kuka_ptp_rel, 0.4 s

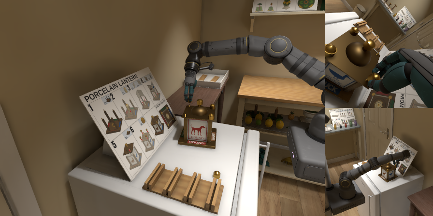R joints 25 55 40 50 10 83 -93, 573 53 154, 0 8 -100, -3 100 8, 15, tips 13 26 105, 18 52 106, 4 53 105. Torso joints 542. Base. Camera 343 825 459, 39 -83 -40, -91 -41 -3

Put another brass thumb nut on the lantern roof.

PTP_REL {A1 -0.43, A2 0.40, A3 -0.03, A4 -0.67, A5 -0.08, A6 0.54, A7 0.23}
GRIP(0.2)
